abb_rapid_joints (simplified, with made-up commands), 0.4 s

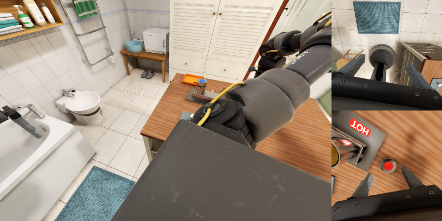R joints 51 131 -96 85 -55 28 90, -35 -781 87, 0 1 -100, -63 -78 -1, 76. L joints 151 -6 -135 100 -26 51 -158, 457 10 285, 0 0 -100, 0 -100 0, 110. Torso joints 706. Base. Head -59 46. Camera 91 -69 543, 36 -60 -72, -86 -52 0
T_ROB_R: MoveAbsJ [51.1,130.8,-95.9,84.9,-54.7,27.7,90.4], v10, fine, tool0;
T_ROB_R: g_MoveTo 76.3;
T_ROB_L: MoveAbsJ [150.9,-6.4,-134.9,100.2,-26.3,51.5,-157.9], v10, fine, tool0;
T_ROB_L: g_MoveTo 110.0;
Set_torso [706.3];
Set_base [0.0,0.0,0.0];
Set_head [-58.9,45.9];

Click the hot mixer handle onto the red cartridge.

T_ROB_R: MoveAbsJ [52.3,130.3,-98.0,84.7,-53.7,26.5,89.7], v40, fine, tool0;
Set_base [-0.1,0.0,0.0];
